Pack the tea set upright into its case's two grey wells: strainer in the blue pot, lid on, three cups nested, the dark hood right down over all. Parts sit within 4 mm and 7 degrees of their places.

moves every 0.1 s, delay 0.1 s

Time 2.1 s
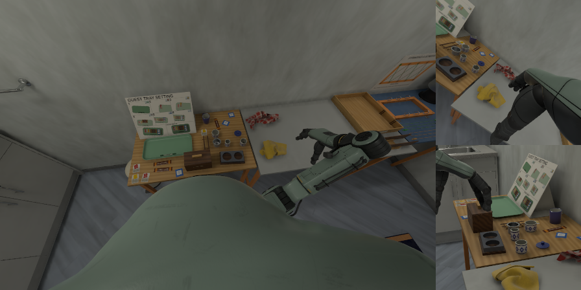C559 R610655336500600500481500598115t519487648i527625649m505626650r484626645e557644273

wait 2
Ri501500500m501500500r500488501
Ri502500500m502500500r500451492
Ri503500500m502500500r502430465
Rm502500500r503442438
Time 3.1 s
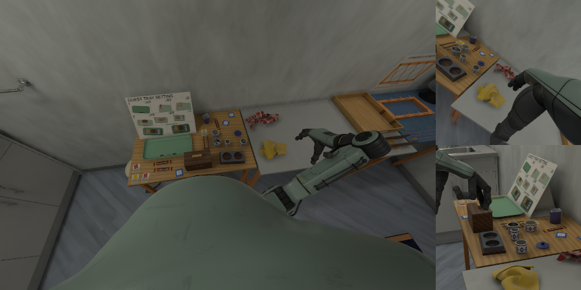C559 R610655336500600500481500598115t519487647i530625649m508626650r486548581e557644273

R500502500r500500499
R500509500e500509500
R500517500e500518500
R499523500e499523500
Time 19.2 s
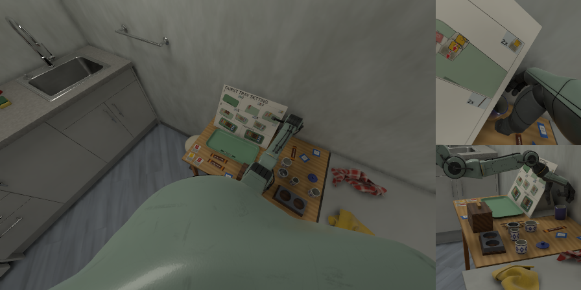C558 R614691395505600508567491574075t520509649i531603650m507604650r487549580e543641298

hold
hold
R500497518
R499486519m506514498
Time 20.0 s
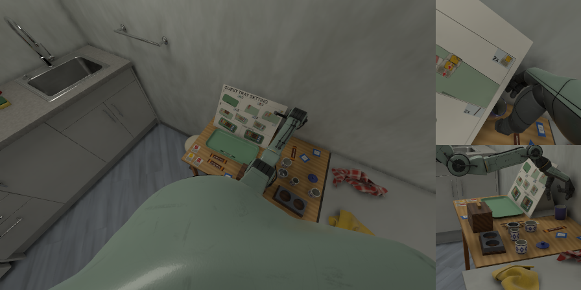C558 R612684394499600503567499574071t520509649i531603650m509595650r487549580e544638299

R517489505m505525496
R515502506m502527496
R510515511m500529496
R506526516m498529496
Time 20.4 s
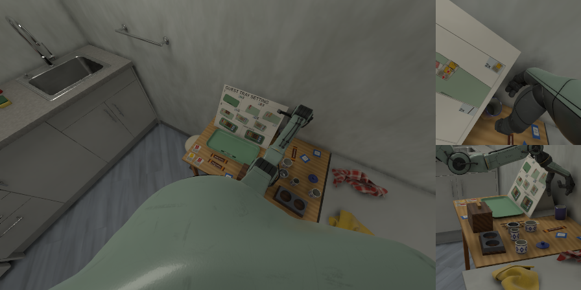C558 R615681393501600502563498577071t520509649i531603650m514596650r487549580e547637300

R506532518m497528496
R507533518m497525495
R508525518m497521495
R508514519m498519496
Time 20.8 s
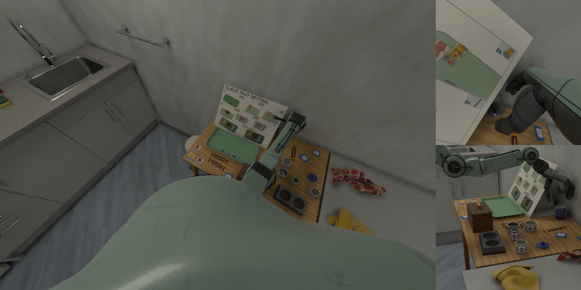C558 R615689395506600507564491576077t520509649i531603650m511607650r487549580e545641299

Rm499516496
R510500519m500514497
R510500520m501511497
R511500519m502511498
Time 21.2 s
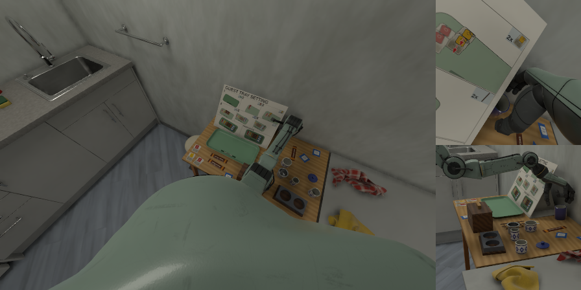C558 R614692394505600507565491576079t520509649i531603650m506610649r487549580e543642298

R511499518m503510498
Rm503509499
Rm504511498
hold
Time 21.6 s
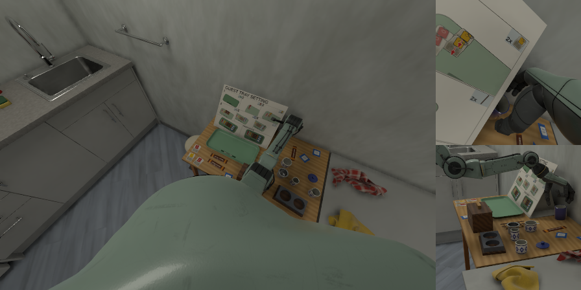C558 R614692394505600507565491575075t520509649i531603650m506604650r487549580e543641298

R508502515m505517498
R508496515m505518498
R508489516m505519497
R508489517
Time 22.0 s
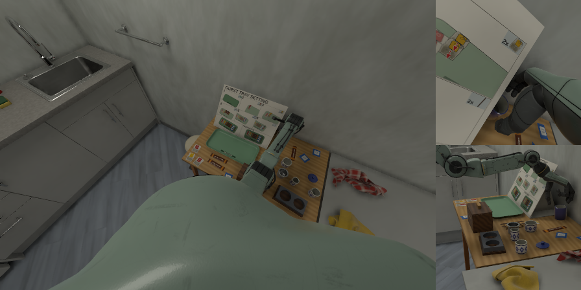C558 R614691394504600506565493575074t520509649i531603650m508600650r487549580e544640299

R508492518m504522496
R508498518m504525496
R508504518m504527496
R508506518m504528496
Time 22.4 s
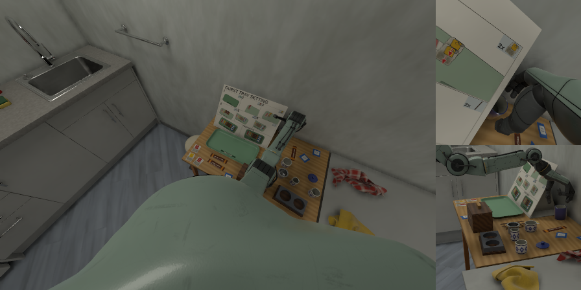C558 R615690395502600504566496575071t520509649i531603650m508596650r487549580e545638300

R508506518m504530496
Rm504530495
R508505518m504530494
R508504519
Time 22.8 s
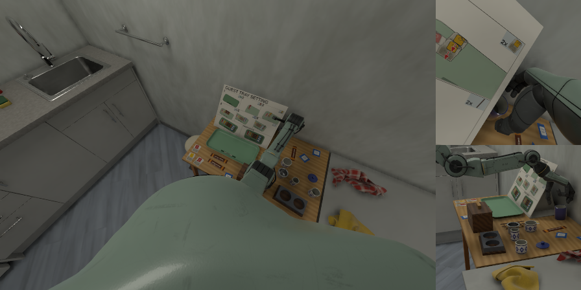C558 R615691395504600506566492575073t520509649i531603650m508599650r487549580e545640299

hold
hold
Rm504516496
Rm503513497
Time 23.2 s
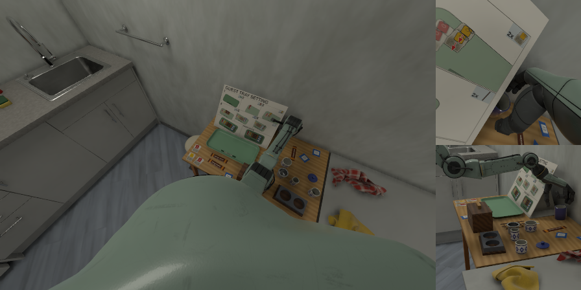C558 R614694394505600507566492575079t520509649i531603650m509612648r487549580e544641299

Rm503511498
R513489524m503509499
R512484523m503508499
R510480521492494505500m503509498
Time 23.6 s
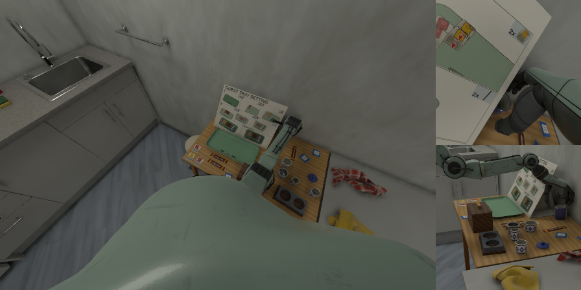C558 R614694394505600507566492575078t520509649i531603650m508609650r487549580e544641298

R506481518493492504500
R502483515494490503500m504522497
R501487515496490502500m505524496
R501492515497491501500m506526496
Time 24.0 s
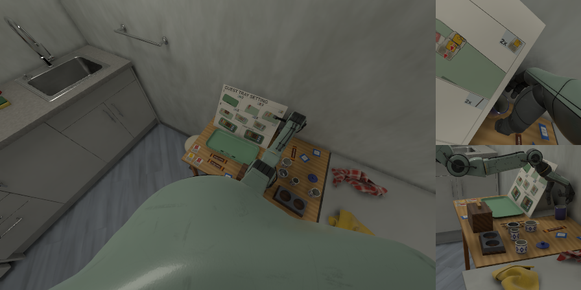C558 R613691393500600502563498578071t520509649i531603650m506596650r487549580e545638299

R500497516m507527496
R500501517498493499500m507527496
R500502518m508527495
R500502518496493500500m509526495
